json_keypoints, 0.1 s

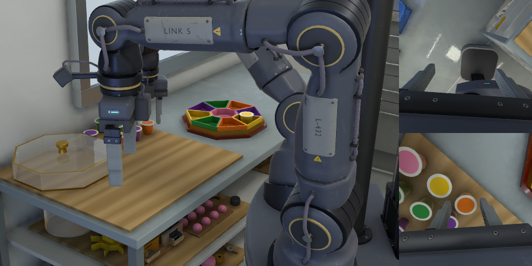R 459 -516 50, 0 0 -100, -97 -26 0, 52. L 386 198 265, 0 0 -100, 0 -100 0, 110. Base. Camera 202 1103 705, 6 -92 -39, -100 -7 2
{"right": {"points": [459.4, -516.5, 170.1, 494.0, -507.0, 50.1, 424.5, -525.6, 50.2]}, "left": {"points": [385.9, 198.4, 385.0, 385.7, 133.5, 265.0, 385.7, 263.5, 265.1]}, "base": [0.0, 0.0, 0.000]}

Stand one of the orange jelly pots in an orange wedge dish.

{"right": {"points": [458.7, -516.7, 165.5, 486.0, -509.2, 45.5, 431.0, -523.8, 45.5]}, "left": {"points": [385.6, 198.5, 385.1, 385.5, 133.5, 265.1, 385.5, 263.5, 265.1]}, "base": [0.0, -0.1, 0.000]}
